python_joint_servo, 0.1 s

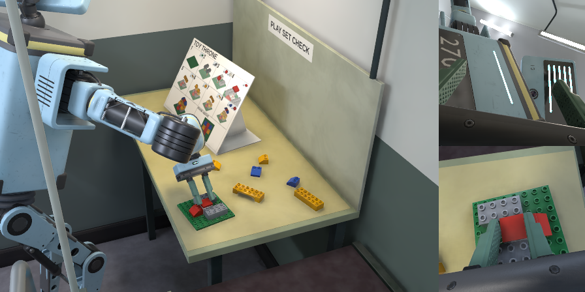R joints 90 85 -103 129 -132 106 160, 251 -531 47, -22 -67 -71, -95 31 0, 30. L joints -2 15 -2 133 135 -74 -134, 233 109 240, -4 -82 57, 63 42 65, 110. Torso joints 435. Base. Camera -590 -1353 987, 62 57 -54, 67 -74 0
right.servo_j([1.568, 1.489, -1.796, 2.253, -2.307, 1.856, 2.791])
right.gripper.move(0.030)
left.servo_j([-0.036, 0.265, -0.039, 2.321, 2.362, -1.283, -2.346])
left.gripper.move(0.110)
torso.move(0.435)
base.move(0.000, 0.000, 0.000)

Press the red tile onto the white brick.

right.servo_j([1.566, 1.487, -1.798, 2.248, -2.308, 1.850, 2.790])
right.gripper.move(0.000)
left.servo_j([-0.035, 0.264, -0.040, 2.321, 2.361, -1.282, -2.346])
